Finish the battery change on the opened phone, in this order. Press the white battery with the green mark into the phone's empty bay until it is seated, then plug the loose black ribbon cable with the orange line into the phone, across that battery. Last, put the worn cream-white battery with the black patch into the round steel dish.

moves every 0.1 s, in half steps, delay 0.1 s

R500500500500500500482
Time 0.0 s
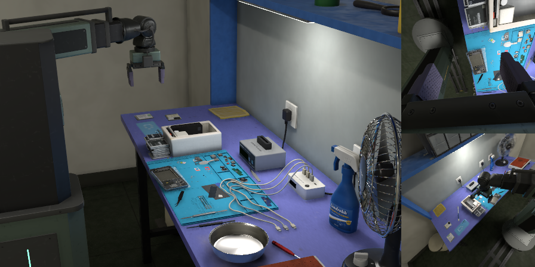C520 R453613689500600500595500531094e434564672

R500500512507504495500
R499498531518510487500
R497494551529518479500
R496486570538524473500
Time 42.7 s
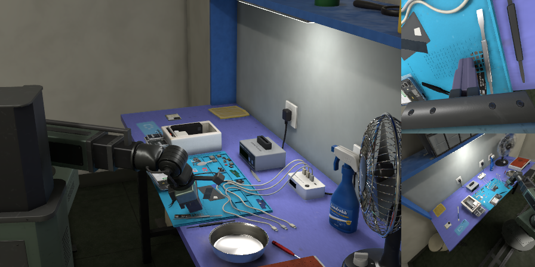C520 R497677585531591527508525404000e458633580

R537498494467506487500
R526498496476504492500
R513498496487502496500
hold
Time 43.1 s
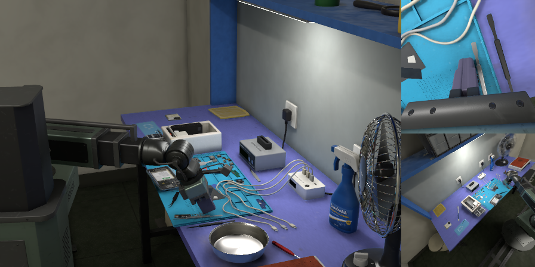C520 R505677583541591504505502400000e461633587

hold
hold
R500500502500502500500
R499500504
R499500504
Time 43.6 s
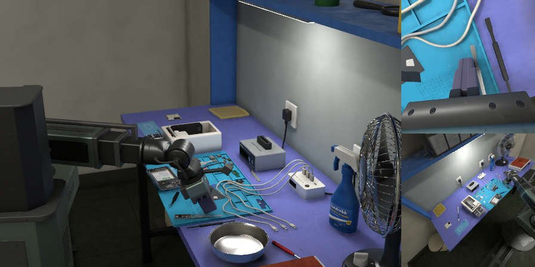C520 R506677583542591502504500400000e461633588

hold
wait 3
R500502500
R500506500
R500506500
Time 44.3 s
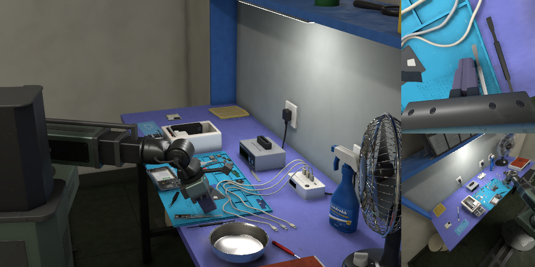C520 R506677583542591501504500400000e461633588

R500506500
hold
hold
hold
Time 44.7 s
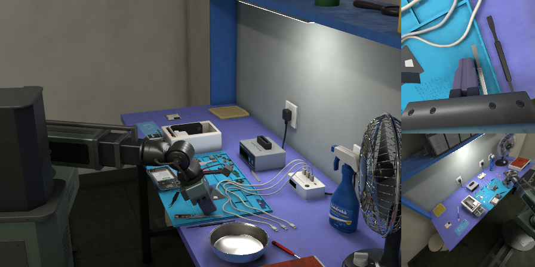C520 R506679583542591501504500400000e461634588

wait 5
R500502500
R500502500500500502500
R500502500
hold
hold
R498502500
R494502501
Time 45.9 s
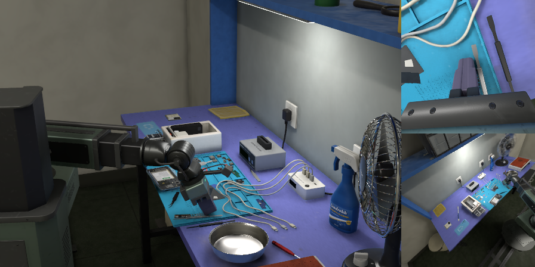C520 R506679583541591502504500400000e462634588

R492502499
R488502500
R486502500
R486502500
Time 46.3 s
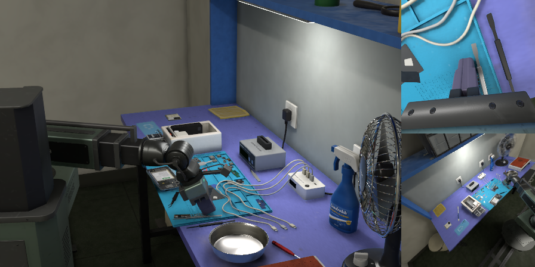C520 R505679583541591502504500400000e461634588

R490502500
R490502500
R494502499
R494502499
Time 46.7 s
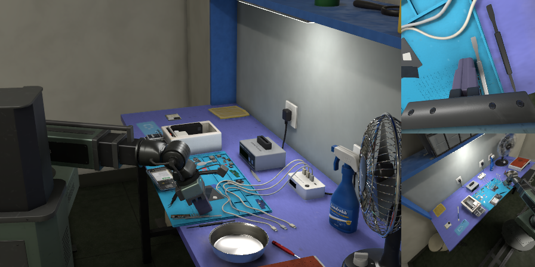C520 R502679583541591502504500400000e458634588

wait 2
R496502499
R492500499500500500500
R489500498
R489500498
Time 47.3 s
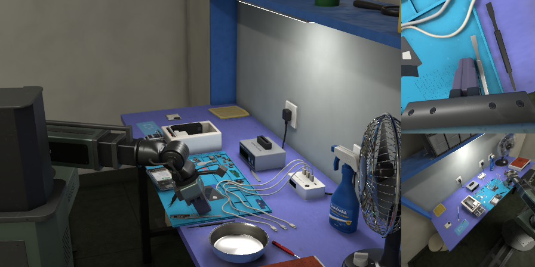C520 R502679583542591502504500400000e457634588

R490500500
R492500499
R492500499
R492500499
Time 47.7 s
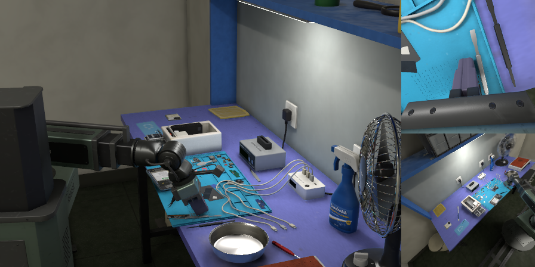C520 R500679583542591502504500400000e455634588

R492500499
R494500499
hold
hold
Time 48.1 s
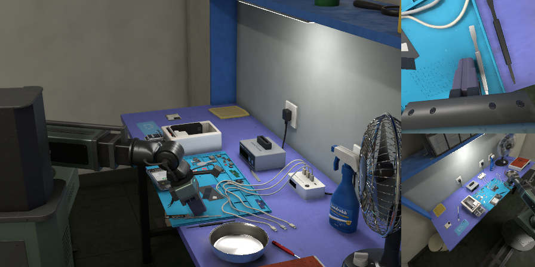C520 R499679583542591502504500400000e454634588

R496500501
R494500501
R492500499
R490500500
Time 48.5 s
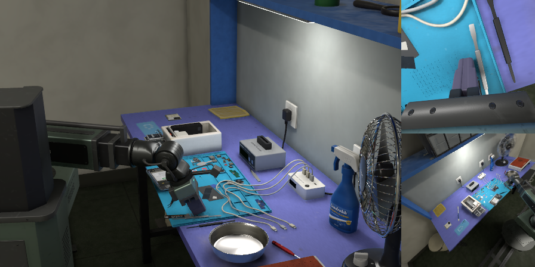C520 R498679583542591502504500400000e453634589

R490500500
R490500500
R492500499
R494500499
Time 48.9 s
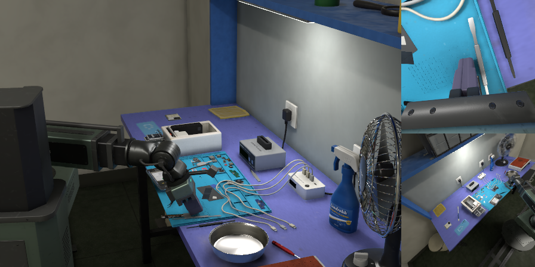C520 R496679583542591502504500400000e451634589

hold
R498500500
hold
hold
R500496500
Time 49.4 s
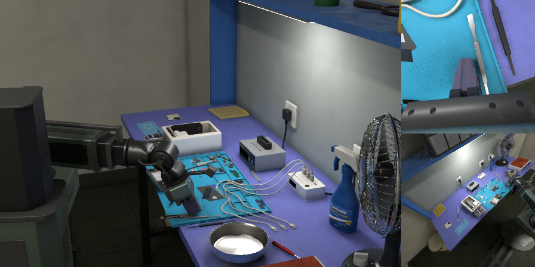C520 R495679583541591502504500400000e450634589

R500486500e500486500
R500474500e500476500
R500474500e500474500
R500486500
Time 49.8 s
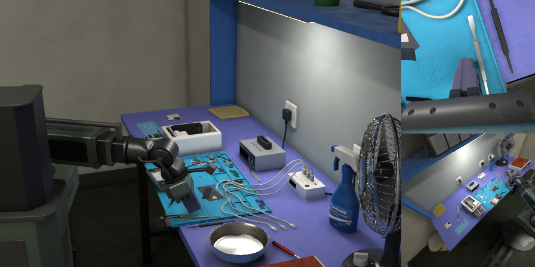C520 R495676583541591502504500400000e450631589

hold
hold
hold
R481506497499500508524
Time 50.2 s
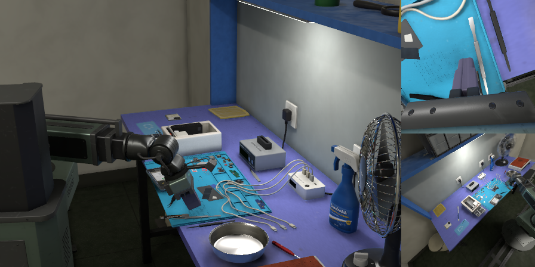C520 R495674583541591502504500400000e450630588

R459512495499498518500
R438514493499498529500
R425516491498498535500
R421514489498498537500
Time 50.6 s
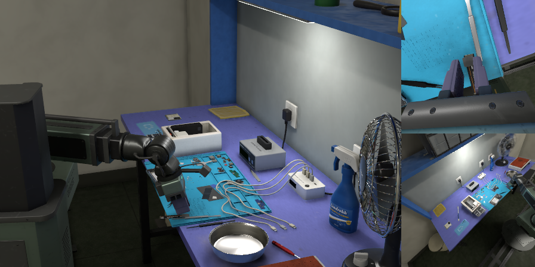C520 R484677582526596501505500400024e448630588

R423510491498496537500
R438504493497498531500
R454502494498498523500
R475500496
